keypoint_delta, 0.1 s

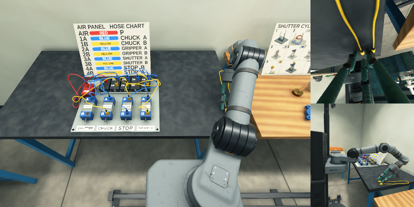R 383 666 439, -10 70 -70, 91 36 22, 32. Base. Head 0 55. Camera 690, 0 82 57, 100 0 0

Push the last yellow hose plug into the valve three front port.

R500503500509504502491496498 B500500500
